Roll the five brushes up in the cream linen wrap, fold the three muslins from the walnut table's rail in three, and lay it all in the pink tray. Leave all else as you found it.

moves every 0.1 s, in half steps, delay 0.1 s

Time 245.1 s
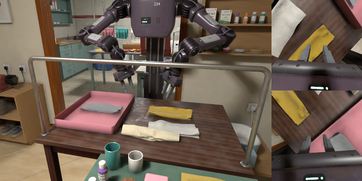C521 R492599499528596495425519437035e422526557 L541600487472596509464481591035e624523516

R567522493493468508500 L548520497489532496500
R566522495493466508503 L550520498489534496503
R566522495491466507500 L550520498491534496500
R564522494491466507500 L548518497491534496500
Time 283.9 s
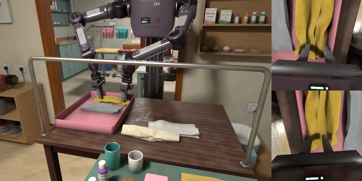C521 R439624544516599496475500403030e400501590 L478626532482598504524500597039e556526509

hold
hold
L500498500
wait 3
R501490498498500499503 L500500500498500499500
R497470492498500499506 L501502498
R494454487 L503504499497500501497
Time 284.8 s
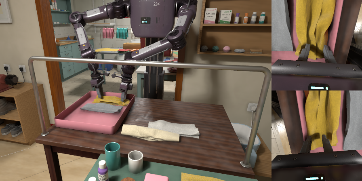C521 R439623543517599496476500403030e400500590 L478626532483598504524501597039e555526509

R496452488497500501510 L503504499497500503500e496494500
R496454488 L503504497497500501500
R496456488500500500500 L501504496497500501496
R498474493 L502502501497500501508
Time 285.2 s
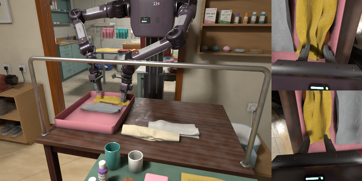C521 R437613540516599495475499403040e399495593 L478627531482598502524503597038e555525509

R499492497
hold
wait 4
L502500501
hold
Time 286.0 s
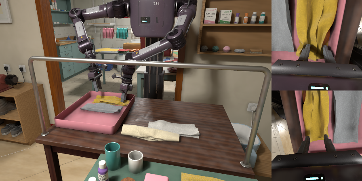C521 R437611539517599495476499403040e399494594 L478627531482598501524504597038e555525509

hold
L501500503
hold
L502500501
L502500501500500500496
L503500503
L502500505500500500495
L502502505
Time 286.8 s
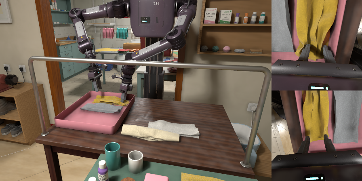C521 R437611539517599495476499403040e399494594 L478627531482598501524503597038e555526509

L504500506
hold
L502500505
L502500505500500500495
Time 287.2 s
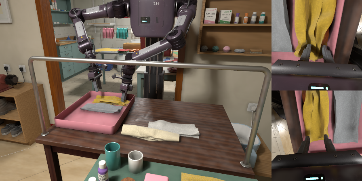C521 R437611539517599495476499403040e399494594 L478628532482598501524503597033e555526510

L504500506
L504500506500500500495
L502500505
L502500505500500500495
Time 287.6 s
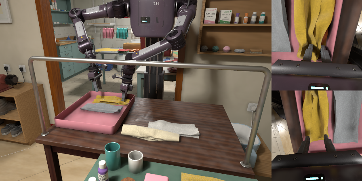C521 R437611539517599495476499403040e399494594 L478628533482598501524503597023e555526510

L503502503
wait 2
L503500499500500500505
L501500496500500500510
L500502496
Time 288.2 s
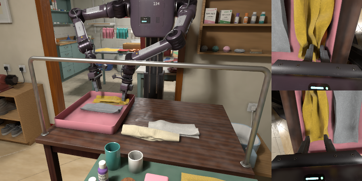C521 R437611539517599495476499403040e399494594 L478628533482598501524503597018e555526510

L500502496500500500515
L502500494
L502500494500500500505
L500500494
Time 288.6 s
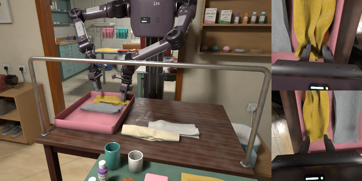C521 R437611540517599495476499403040e399494594 L478628532482598501524503597033e555526510

L500500494499500502504
hold
L501500496
hold
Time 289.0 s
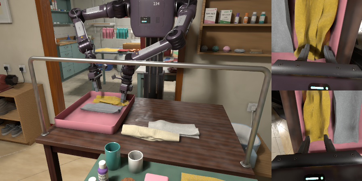C521 R437611539517599495476499403040e399494594 L477628531482598501524503597041e555526510

hold
L503494499
L503482499
L503462497
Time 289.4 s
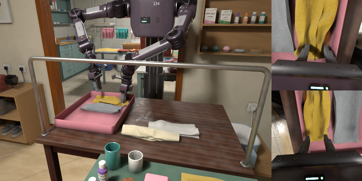C521 R437611539517599495476499403040e399494594 L477628530482598501524503597042e555526510

L507444492
L512432485
L513430482
L509454488
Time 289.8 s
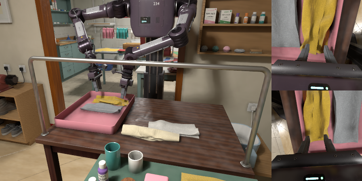C521 R437611539517599495476499403040e399494594 L478616528481598501524504597042e558522505

L505484498
R501498503
hold
hold
